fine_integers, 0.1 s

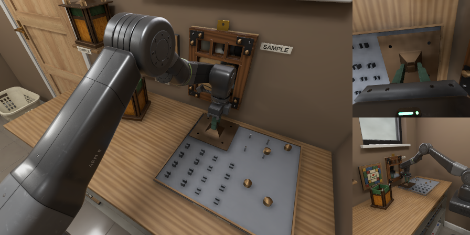R 753 -99 61, 0 0 -100, 100 -1 0, 33. Base. Camera 187 -252 596, 64 40 -66, 51 -86 -3
75318,-9921,6100,22337,22078,8,3292,0,0,0

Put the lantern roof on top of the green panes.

75286,-9848,5993,22336,22076,15,0,-2,5,0
